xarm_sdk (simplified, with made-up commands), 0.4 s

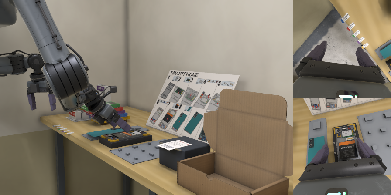R 460 -108 883, 73 -2 -68, -3 -100 0, 89. L 273 243 928, 12 3 -99, 59 -81 5, 94. Base. Camera -178 -1125 1180, 60 79 -15, 80 -60 0
right.set_servo_cartesian([460.1, -107.8, 882.9, -179.7, -47.1, -1.8])
right.set_gripper_position(801)
left.set_servo_cartesian([272.8, 242.9, 928.1, 177.3, -6.8, 36.5])
left.set_gripper_position(850)
base.move(0.0, 0.0, 0.0)

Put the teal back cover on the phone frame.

right.set_servo_cartesian([466.1, -28.5, 885.1, -179.4, -45.4, -2.4])
left.set_servo_cartesian([273.0, 243.6, 928.3, 177.4, -6.8, 36.5])
base.move(0.0, 0.1, 0.0)
